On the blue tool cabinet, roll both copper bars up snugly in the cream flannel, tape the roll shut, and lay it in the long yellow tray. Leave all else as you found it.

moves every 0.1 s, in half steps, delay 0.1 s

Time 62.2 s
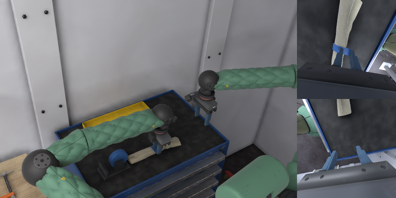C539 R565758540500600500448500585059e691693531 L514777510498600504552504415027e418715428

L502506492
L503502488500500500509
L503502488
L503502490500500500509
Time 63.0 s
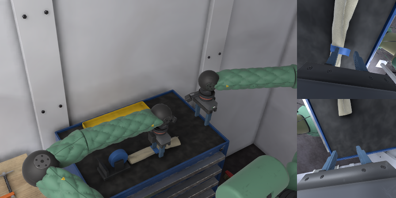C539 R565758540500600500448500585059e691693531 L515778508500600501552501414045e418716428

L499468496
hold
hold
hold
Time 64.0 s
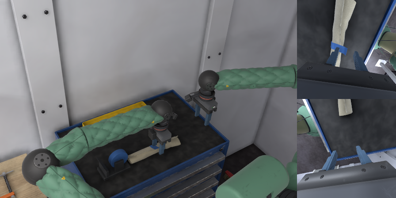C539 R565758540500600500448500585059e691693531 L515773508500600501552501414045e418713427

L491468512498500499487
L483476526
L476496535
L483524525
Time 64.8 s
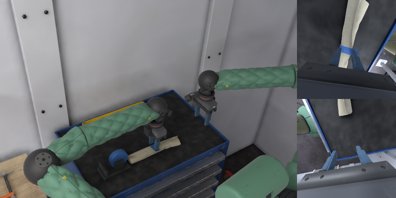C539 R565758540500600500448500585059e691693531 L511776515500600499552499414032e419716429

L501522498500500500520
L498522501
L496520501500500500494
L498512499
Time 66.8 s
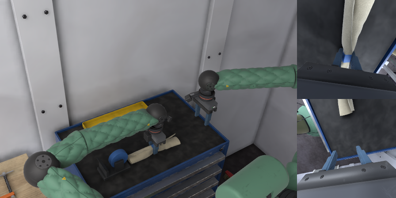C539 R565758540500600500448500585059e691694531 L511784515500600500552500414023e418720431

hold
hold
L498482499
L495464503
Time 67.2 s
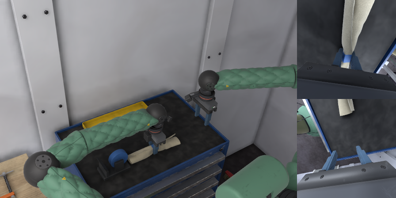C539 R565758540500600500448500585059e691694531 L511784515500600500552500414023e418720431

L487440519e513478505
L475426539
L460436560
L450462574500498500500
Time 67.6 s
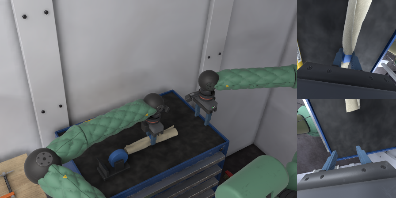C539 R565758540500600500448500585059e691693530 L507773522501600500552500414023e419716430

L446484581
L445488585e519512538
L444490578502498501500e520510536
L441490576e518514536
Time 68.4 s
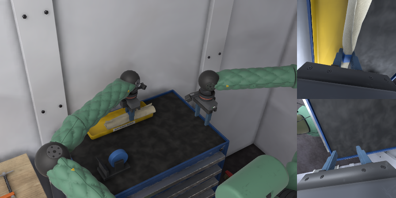C539 R565758540500600500448500585059e691693530 L481770555501600500553499415023e424720441

L446510542
L468514527
L487506511
hold
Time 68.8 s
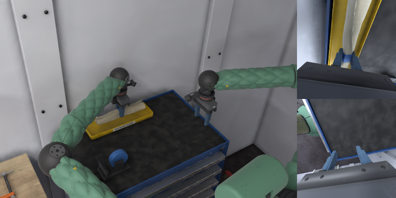C539 R565758540500600500448500585059e691693530 L471774564500600500553500415023e425723444

L501492496
hold
hold
L501514498500498500500
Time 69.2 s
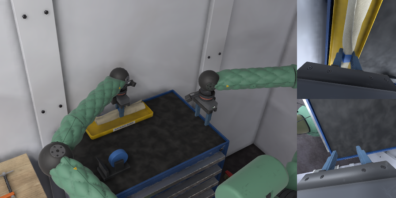C539 R565758540500600500448500585059e691693530 L471774564500600500553500415023e425724445

L501534498
L501534498
L499522498
L499508496
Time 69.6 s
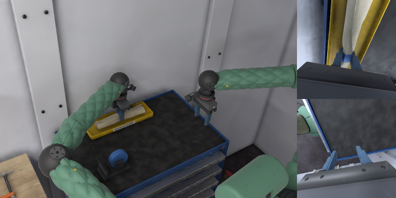C539 R565758541500600500448500585059e691693530 L471781564500600500554500416023e425727445

L502508494500500500520
hold
hold
hold
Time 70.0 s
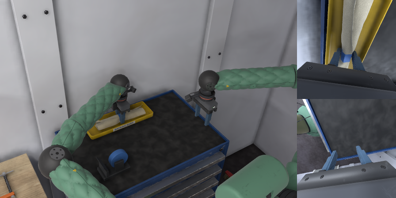C539 R565758540500600500448500585059e691693530 L471783564500600500554500416043e424728445

L499500498
L499498498
hold
hold
hold
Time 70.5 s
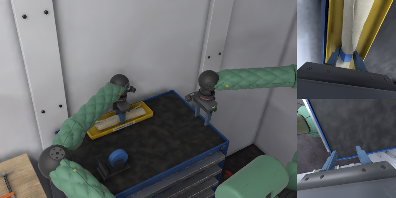C539 R565758540500600500448500585059e691693530 L471783564500600500554500416043e424728445

hold
hold
L499496496
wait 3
L499482498
L501462496e512486509
L502434494
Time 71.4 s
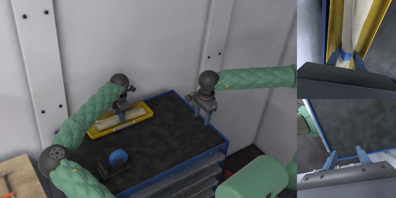C539 R565758540500600500448500585059e691693530 L471781564500600500554500416043e424728445

L501410488
L505406472
L508412454500500500537
L510424437
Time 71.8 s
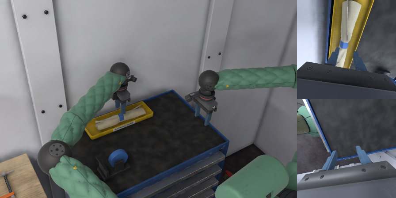C539 R565758540500600500448500585059e691693530 L472763560500600500554500416043e426720443

L513436425e486470459
L516442415
L516444415
L516446415
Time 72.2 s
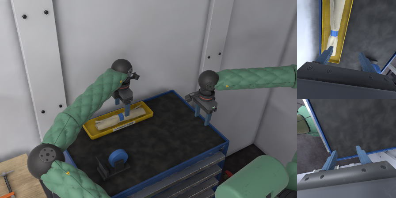C539 R565758540500600500448500585059e691694530 L475750544500600500554500416080e422712432

L515450417
L513458433
L510470453
L505484474
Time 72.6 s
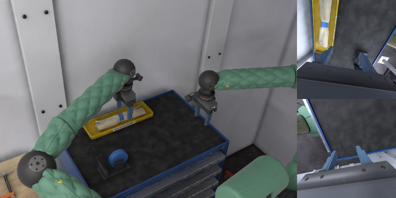C539 R565758540500600500448500585059e691694530 L478741529500600500554500416080e418708421

hold
hold
hold
L499496496
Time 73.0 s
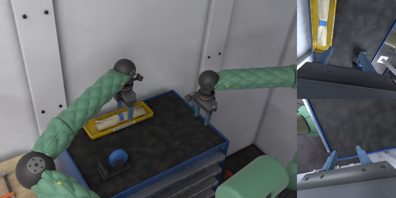C539 R565758541500600500448500585059e691694531 L479740528500600500554500416080e417708419

hold
hold
hold
hold
hold
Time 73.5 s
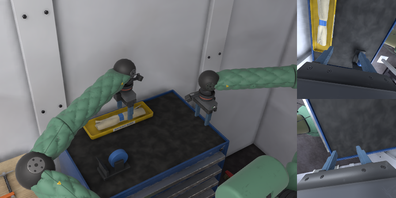C539 R565758540500600500448500585059e691694531 L479740527500600500554500416080e417708419

hold
hold
hold
hold
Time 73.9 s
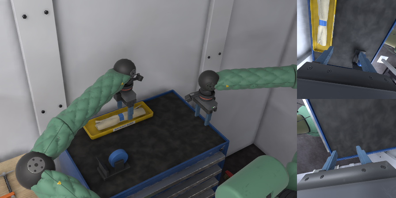C539 R565758540500600500448500585059e691694531 L479740527500600500554500416080e417708419

done
